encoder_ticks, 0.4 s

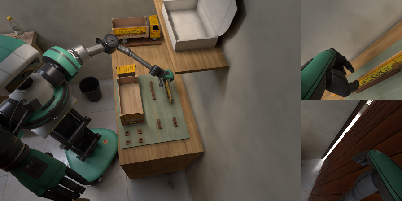R joints 129 29 -71 61 -98 108 -150, 494 -191 753, 0 0 -100, 100 0 0, 96, tips 15 -12 123, 21 106 124, 4 106 125, -13 107 122, -28 104 102. L joints 59 75 -85 70 44 -43 62, 464 651 136, -8 19 -98, -75 -66 -7, 11, tips 15 -28 124, 15 -65 125, 6 -44 74, -10 -40 66, -21 -39 60. Torso joints 401. Base. Camera 720 -154 1275, -22 45 -87, 88 47 2
3519,2383,1236,2741,929,3273,346,96,15,-12,123,21,106,124,4,106,125,-13,107,122,-28,104,102,2716,2902,1079,2840,2544,1563,2755,11,15,-28,124,15,-65,125,6,-44,74,-10,-40,66,-21,-39,60,401,0,0,2048

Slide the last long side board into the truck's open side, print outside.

3519,2382,1235,2739,929,3273,344,96,15,-12,123,21,106,124,4,106,125,-13,107,122,-28,104,102,2707,2881,1076,2819,2524,1562,2777,11,15,-28,124,15,-65,125,6,-44,73,-10,-40,65,-21,-39,60,401,0,0,2048
